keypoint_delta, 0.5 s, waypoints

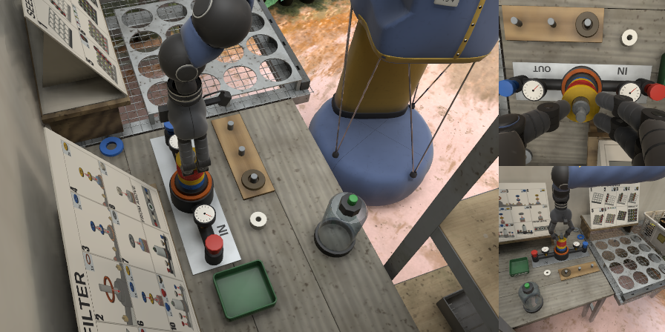R -69 806 578, 0 100 1, 31 1 -95, 32, tips 0 -27 176, 15 27 178, -15 27 178. Base. Camera 981, 6 82 56, 100 -7 0

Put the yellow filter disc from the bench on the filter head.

R500503500499500507501500493t500492504i500509503m500509503 B500500500
